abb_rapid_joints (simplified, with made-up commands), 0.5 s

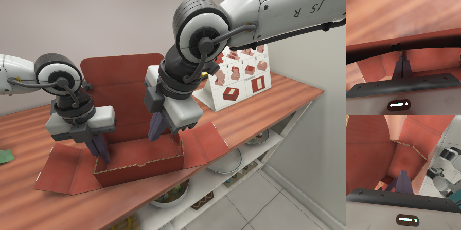R joints 135 32 -114 120 -68 58 -25, 402 -45 119, 25 26 -93, -93 -22 -31, 0. L joints 117 27 -114 102 -69 75 -115, 438 105 28, 0 0 -100, -4 -100 0, 2. Torso joints 255. Base. Camera 151 -24 394, 74 -21 -64, -28 -96 0
T_ROB_R: MoveAbsJ [134.6,32.2,-113.7,120.2,-68.0,57.7,-24.8], v10, fine, tool0;
T_ROB_R: g_MoveTo 0.0;
T_ROB_L: MoveAbsJ [116.6,27.1,-114.5,102.2,-68.6,74.6,-115.4], v10, fine, tool0;
T_ROB_L: g_MoveTo 2.4;
Set_torso [254.7];
Set_base [0.0,0.0,0.0];

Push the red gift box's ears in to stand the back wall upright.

T_ROB_R: MoveAbsJ [125.9,28.1,-114.3,129.4,-110.3,33.0,-8.7], v300, fine, tool0;
T_ROB_L: MoveAbsJ [116.5,27.1,-114.7,102.3,-68.9,74.4,-115.3], v10, fine, tool0;
T_ROB_L: g_MoveTo 0.0;
